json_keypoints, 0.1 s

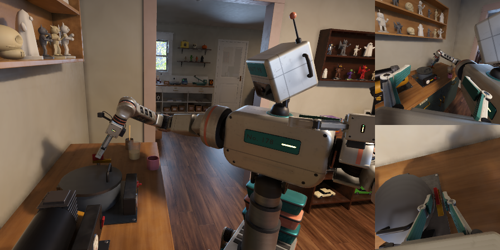R 399 -714 1033, 35 -36 -87, -71 -70 0, 32. L 344 98 1345, -1 -100 -7, -99 2 -14, 144. Camera 1011 189 1491, -80 -53 -28, -56 82 5
{"right": {"points": [356.6, -671.7, 1136.6, 417.0, -696.0, 1032.6, 380.1, -732.6, 1032.7]}, "left": {"points": [345.4, 217.4, 1353.4, 262.6, 99.6, 1333.3, 425.1, 95.8, 1355.7]}}

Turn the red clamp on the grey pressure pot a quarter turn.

{"right": {"points": [359.4, -674.3, 1128.1, 420.4, -698.2, 1024.2, 383.7, -735.0, 1024.2]}, "left": {"points": [345.0, 217.6, 1353.5, 262.2, 99.8, 1333.5, 424.6, 96.0, 1355.9]}}
